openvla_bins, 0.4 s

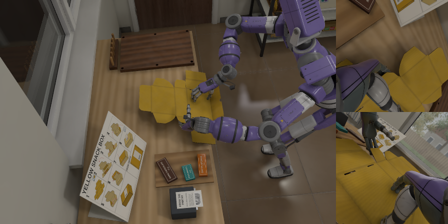R 190 -75 1807, -24 60 76, -92 11 -37, 72, tips 15 3 124, 21 90 125, 4 90 125, -12 91 122. L 87 13 1651, -12 -63 77, 34 -75 -57, 90, tips 15 6 125, 21 -100 125, 4 -99 125, -12 -100 122. Base. Camera 1429, -7 -60 -80

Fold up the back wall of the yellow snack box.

128 128 128 128 128 128 185 128 128 128 128 128 128 128 128 128 128 128 128 132 86 137 128 126 131 240 128 128 128 129 129 128 128 128 128 128 128 128 128 128 128
